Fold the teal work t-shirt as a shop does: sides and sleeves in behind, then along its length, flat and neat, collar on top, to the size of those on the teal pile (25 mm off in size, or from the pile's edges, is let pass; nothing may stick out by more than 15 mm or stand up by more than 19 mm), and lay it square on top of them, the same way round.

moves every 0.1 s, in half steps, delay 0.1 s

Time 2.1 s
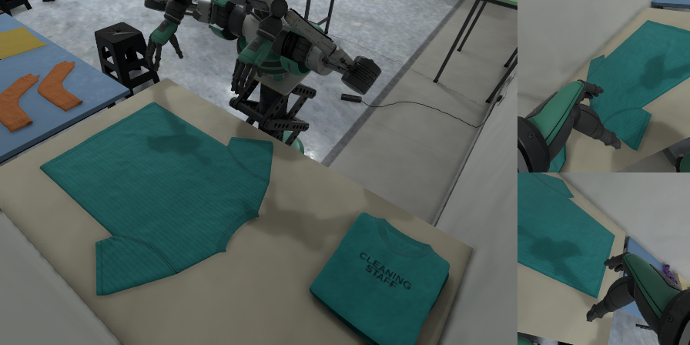C549 R420657521500600500434500425096t515488623i521606624m504606625r487607622l472604602e394635609 L493641470500600500566500575096t515512623i521394624m504394625r487393622l472396602e583635476

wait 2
R500502500
Re502494503 L500502500e505492504
Le509488506
Re504482509 Le513484508
R501504502e504484509 Le513484508
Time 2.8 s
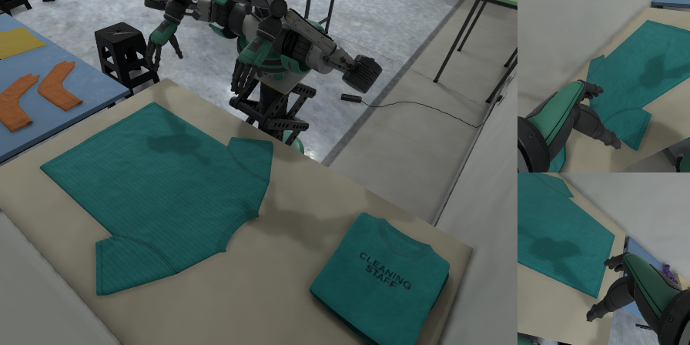C549 R419656520500600500434500425096t515488623i521606624m504606625r487607622l472604602e394634610 L493641470500600500566500575096t515512623i521394624m504394625r487393622l472396602e583633476

Re505480511 Le514478510
Re506478513 Le514474510
Re508476512 L500502500e515474512
Re508472512 Le516470513
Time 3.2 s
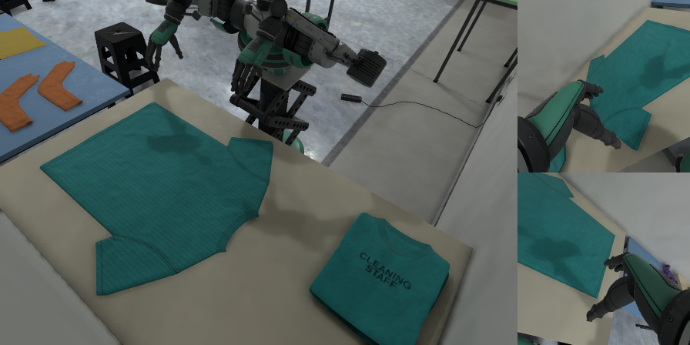C549 R420657520500600500434500425096t515488623i521606624m504606625r487607622l472604602e395630612 L493641470500600500566500575096t515512623i521394624m504394625r487393622l472396602e586629478

R500504500e507476510 Le515474512
Re507476510 Le514474510
Re508472512 Le512470511
Re508470512 Le515466512
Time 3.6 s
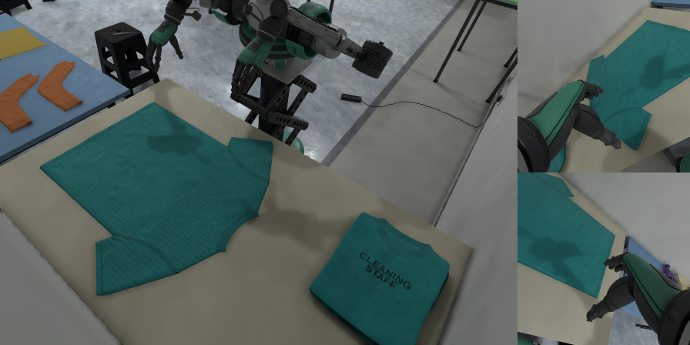C549 R420657520501600500434501425096t515488623i521606624m504606625r487607622l472604602e396624614 L493642470500600500566500575096t515512623i521394624m504394625r487393622l472396602e589623481

R499502503e508470509 Le512466511
Re507474507 Le511470509
Re506476506 Le509472506
Re506478506 Le507474507
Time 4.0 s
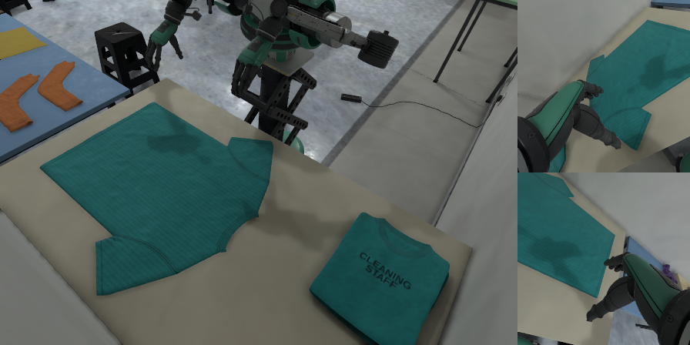C549 R420657521501600500434501425096t515488623i521606624m504606625r487607622l472604602e398618616 L493642470500600500566500575096t515512623i521394624m504394625r487393622l472396602e592616483

Re508478504 Le507474507
Re508472504 Le508468509
Re508470504 L501498502e508464509
Re507472503 Le507466507
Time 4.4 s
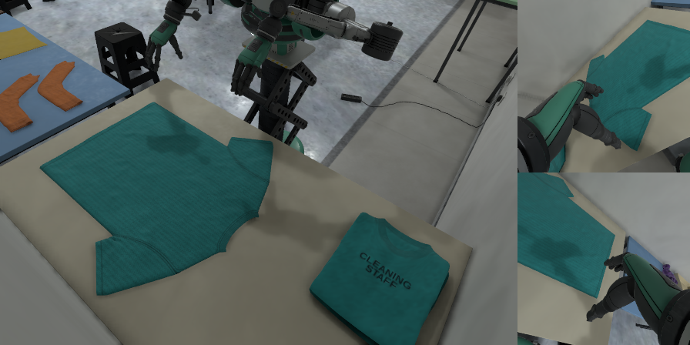C549 R420657520501600500434501425096t515488623i521606624m504606625r487607622l472604602e399612617 L493642470500600500566500575096t515512623i521394624m504394625r487393622l472396602e593610485

Re507474503 Le506470506
Re507474503 Le504470507
R500498500e507472503 L500498500e504466507
Re507472500 Le505466504
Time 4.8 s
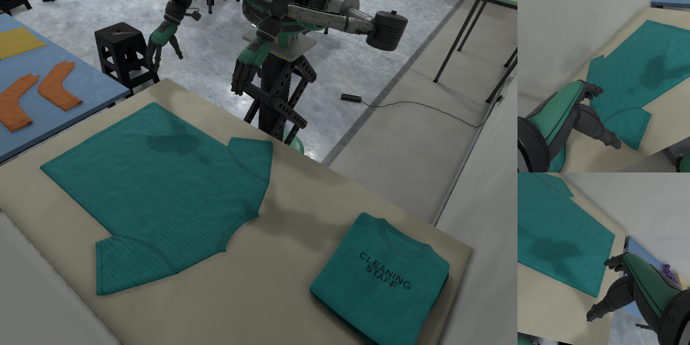C549 R420657520501600500434501425096t515488623i521606624m504606625r487607622l472604602e401607618 L493642470500600500566500575096t515512623i521394624m504394625r487393622l472396602e595603486

Re506472501 Le503466505
R498498501e506476501 Le502470503
Re504484499 L498498501e501480502
Re504488499 Le501484502
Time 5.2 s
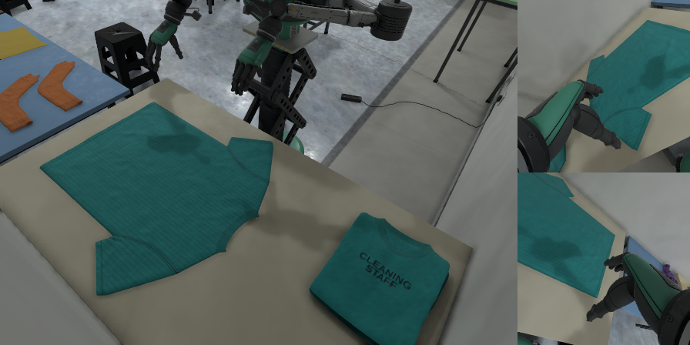C549 R420657521501600500434501425096t515488623i521606624m504606625r487607622l472604602e402601618 L493642470500600500566500575096t515512623i521394624m504394625r487393622l472396602e595595487

hold
R500496500
R501498502501500502500e501494497 Le501494502
R500494500
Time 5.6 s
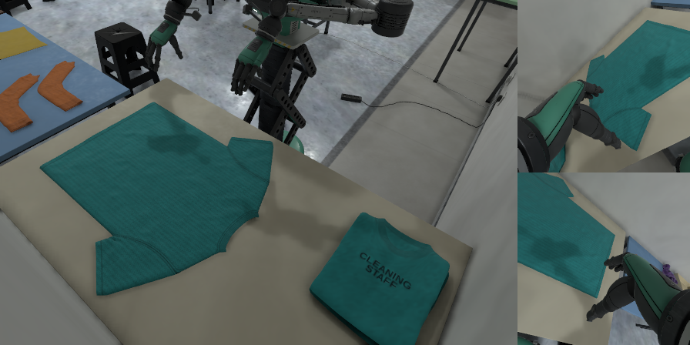C549 R420657521501600500434501425096t515488623i521606624m504606625r487607622l472604602e403599619 L493642471500600500566500575096t515512623i521394624m504394625r487393622l472396602e595593487

hold
hold
R500498500
hold
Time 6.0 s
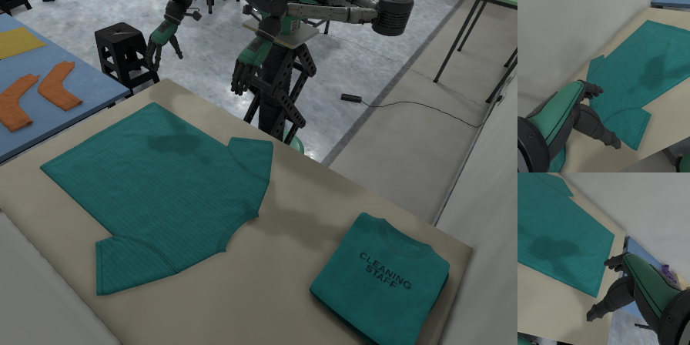C549 R420657521500600501434501425096t515488623i521606624m504606625r487607622l472604602e403598618 L493642471500600500566500575096t515512623i521394624m504394625r487393622l472396602e595592487

R499500498t500504501i500496501m500496500r500496500l500497502 L502500499t500496501i500504501m500504500r500505500l500503502
R496506501t500510501i500490501m500490500r500490500l500493504 L503506501t500490501i500510501m500510500r500510500l500507504
R493512500t500511501i500488501m500488500r500488500l500491504 L506516501t500489501i500512501m500512500r500512500l500509504
R490516499t500513500i500488500m500488500r500488500l501491504 L506522501t500487500i500512500m500512500r500512500l501509504
R489520498500498500500t500512500i500489500m500488500r500488500l501492503 L507528500t500488500i500511500m500512500r500512500l501508503
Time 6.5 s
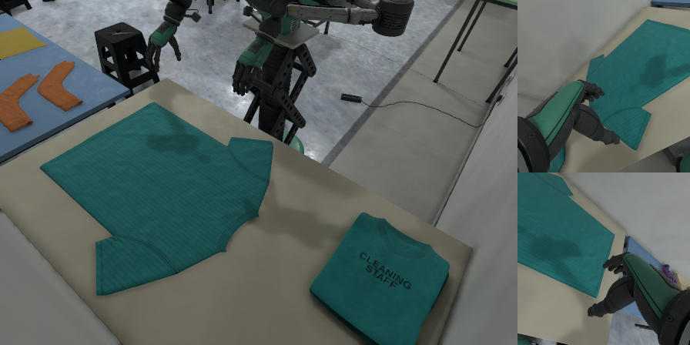C549 R419658521500600501434501425089t515495624i521598626m504600625r488600622l472600605e403599618 L494643470500600500566500575089t515505624i521402626m504400625r488400622l472400605e596593488

R484524498t500512500i500489500m500488500r500488500l500491502 L509534499500498500500t500488500i500511500m500512500r500512500l500509502
R482528498t500512500i500489500m500488500r500488500l500491501 L509538499t500488500i500511500m500512500r500512500l500509502
R482530498498498501500t500505500i500496500m500495500r500495500l500493501 L509542499t500495500i500505500m500505500r500505500l500507501
R481534496t500503500i500496500m500495500r500496500l500494500 L512546499500498500500t500497500i500504500m500505500r500504500l500505500
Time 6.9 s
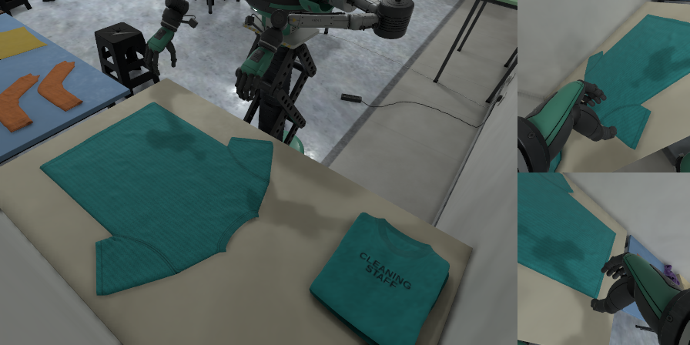C549 R416664520500600501435501424056t515511624i521582626m504583625r488583622l472586609e403601619 L495651470500600500565500576056t515489624i521418626m504417625r488417622l472414609e597595488

R479536497500498500500m500499500r500498500 L512548499m500501500r500502500l500504500
R478538496t500508499i500494499m500497499 L512552499t500492499i500506499m500503499
R478540496t500502500i500499500m500499500 L513556498500498500500t500498500i500501500m500501500
R476542497500498500500t500507500i500496500m500497500 L513556498t500494500i500504500m500503500
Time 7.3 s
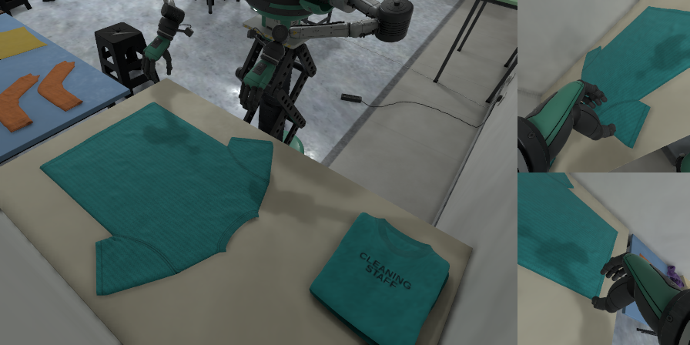C549 R411672519500600501436501423048t515515624i521578625m504579625r488579622l473580609e403604618 L498661470500600500565500576048t515485624i521423625m504421625r488421622l472419609e598597489

R474542498t500498500i500502500m500500501 L513556498501498502500t500502500i500498500m500500501
R476542497498498501500t500498500 L513556498
R475540495m500501500 L513556498498498501500m500499500
R475540495500498500500 L514556500
